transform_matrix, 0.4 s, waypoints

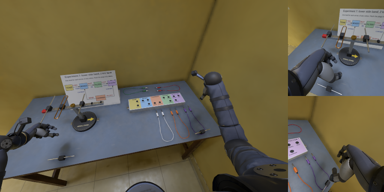R 517 -501 259, 0 0 -100, 42 -91 0, 25, tips 16 19 107, 16 74 107, 6 44 74, -10 41 66, -22 39 59. L 499 410 195, 18 -49 -85, -84 -53 12, 21, tips 15 -21 124, 15 -72 125, 7 -43 74, -10 -40 66, -21 -39 59. Base. Head -12 45. Camera 129 -17 754, 69 -15 -71, -21 -98 0
right matrix: 0.906 0.424 0.005 0.517 0.424 -0.906 0.005 -0.501 0.006 -0.002 -1.000 0.259; gripper: 0.025; thumb: 0.016 0.019 0.107; index: 0.016 0.074 0.107; middle: 0.006 0.044 0.074; ring: -0.010 0.041 0.066; little: -0.022 0.039 0.059
left matrix: 0.508 -0.842 0.183 0.499 -0.698 -0.527 -0.486 0.410 0.505 0.119 -0.855 0.195; gripper: 0.021; thumb: 0.015 -0.021 0.124; index: 0.015 -0.072 0.125; middle: 0.007 -0.043 0.074; ring: -0.010 -0.040 0.066; little: -0.021 -0.039 0.059
base: 0.000 0.000 0.000
head: -0.208 0.793

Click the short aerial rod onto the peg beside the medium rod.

right matrix: 0.906 0.424 0.005 0.517 0.424 -0.906 0.004 -0.501 0.006 -0.002 -1.000 0.259; thumb: 0.016 0.019 0.106; index: 0.017 0.075 0.107; middle: 0.007 0.044 0.074; little: -0.021 0.039 0.059
left matrix: 0.119 -0.992 0.031 0.432 -0.817 -0.115 -0.565 0.451 0.565 0.042 -0.824 0.099; index: 0.015 -0.071 0.125; middle: 0.006 -0.043 0.074; little: -0.022 -0.039 0.059
